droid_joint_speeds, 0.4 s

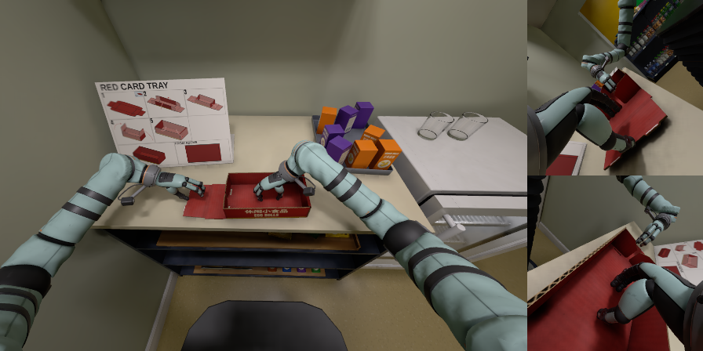R joints 51 26 -36 93 99 -95 -8, 466 -11 15, 0 0 -100, -1 100 0, 43, tips 13 11 104, 18 67 105, 3 67 105. L joints 28 52 -14 92 139 -90 -45, 457 229 37, 2 -42 -91, -4 91 -42, 47, tips 13 -6 104, 18 -65 105, 3 -65 105. Torso joints 233. Base. Head 1 42. Camera 145 3 504, 65 1 -76, 2 -100 0

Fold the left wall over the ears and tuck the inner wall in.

[0.00, 0.00, 0.00, 0.00, 0.00, 0.00, 0.00, 0.43, 0.000, 0.000, 0.000, 0.000, 0.000, 0.000, 0.000, 0.000, 0.000, 0.08, 0.06, -0.01, 0.13, 0.01, 0.05, 0.16, 0.63, 0.000, -0.015, 0.001, 0.000, 0.000, 0.000, 0.000, 0.000, 0.000, 0.000, 0.000, 0.000, 0.000, 0.00, 0.00]
